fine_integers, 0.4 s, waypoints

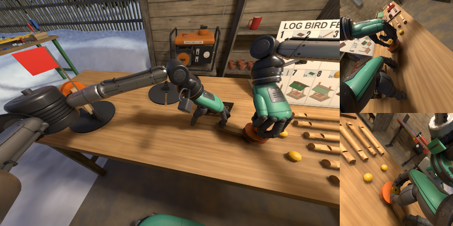R 472 -202 54, -1 0 -100, -95 -31 1, 19, tips 15 30 124, 24 64 125, 6 64 125, -10 40 65, -21 39 59. L 487 -48 27, 1 -2 -100, -13 99 -2, 87, tips 15 4 125, 24 -97 125, 6 -98 125, -10 -40 66, -21 -40 59. Base. Head 11 30. Camera 215 18 356, 67 17 -72, 19 -98 -6
47161,-20192,5352,25324,-18434,-93,1921,1518,2956,12412,2372,6367,12477,608,6387,12500,-1012,3992,6498,-2114,3947,5851,48735,-4837,2748,-2083,31298,-271,8662,1495,406,12452,2385,-9748,12535,636,-9766,12528,-971,-4029,6627,-2146,-3960,5918,0,0,0,1984,5165

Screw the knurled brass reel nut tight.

47216,-20270,5296,21428,-22843,-118,290,1807,5964,11183,2133,4760,11909,527,4813,11779,-1009,3988,6077,-2097,3951,5471,48740,-4707,2351,-2105,31352,-24,8571,1505,380,12397,2406,-9832,12470,545,-9552,12591,-972,-4032,6642,-2122,-3953,5838,6,13,2,1964,5168
